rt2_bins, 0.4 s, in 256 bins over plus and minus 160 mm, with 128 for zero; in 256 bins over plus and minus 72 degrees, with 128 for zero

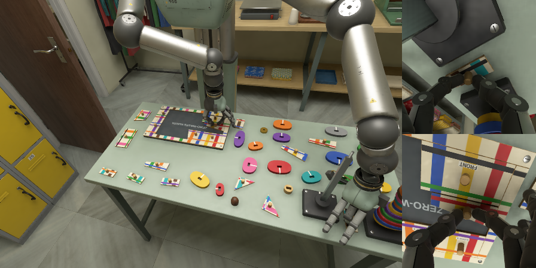R 272 153 816, 0 -1 -100, -43 90 -1, 10, tips 0 -17 145, 23 78 145, 0 12 146, -23 78 145. L 511 687 807, 12 14 -98, -87 49 -4, 9, tips 0 13 146, 23 -103 129, 0 -14 147, -23 -100 131. Base. Camera 925 450 1478, -61 -35 -71, -42 90 -10

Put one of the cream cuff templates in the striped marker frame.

0 128 128 128 128 128 128 201 128 120 129 128 141 121 128 135 128 128 141 121 128 128 128 128 128 128 255 128 123 126 128 134 133 128 137 124 128 137 136 128 128 128
